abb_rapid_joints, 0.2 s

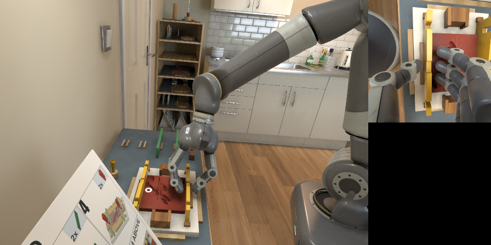R joints 22 5 21 126 10 60 -52, 463 94 70, 3 37 -93, 95 28 14, 23, tips 0 -25 176, 30 22 178, 0 22 178, -30 24 178. Torso joints 562. Base. Camera 327 604 488, 28 -87 -40, -94 -34 8
MoveAbsJ [22.0,4.8,21.4,125.8,10.1,60.0,-51.7], vmax, fine, tool0;
g_MoveTo 23.1;
Set_thumb [0.0,-24.7,175.7];
Set_index [30.3,21.7,178.0];
Set_middle [0.0,21.8,178.1];
Set_ring [-30.3,23.8,178.0];
Set_torso [562.1];
Set_base [0.0,0.0,0.0];

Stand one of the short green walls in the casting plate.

MoveAbsJ [22.1,4.1,21.4,125.4,9.8,61.1,-51.7], vmax, fine, tool0;
g_MoveTo 23.9;
Set_thumb [0.0,-24.5,175.3];
Set_index [30.3,22.1,177.9];
Set_ring [-30.3,23.0,177.9];
Set_base [-0.1,0.0,0.0];
